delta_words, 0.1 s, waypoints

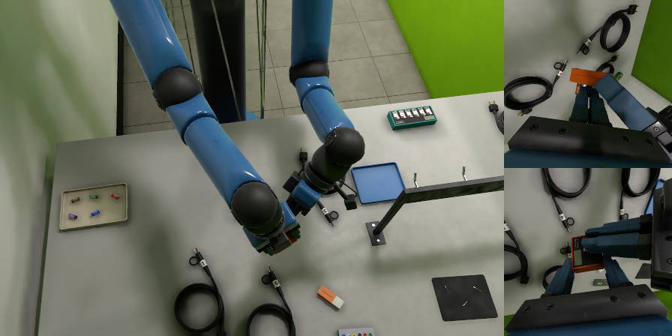R 68 830 287, 27 96 6, 84 -27 47, 54. L 67 836 329, -52 75 -41, -30 -61 -73, 9. Base. Camera 991, 1 87 49, 100 -1 0

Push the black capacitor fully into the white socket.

R left 1 up 1 away 1 tipaway 1 close 10 L right 2 down 3 near 2 tipaway 0 close 9 B500500498
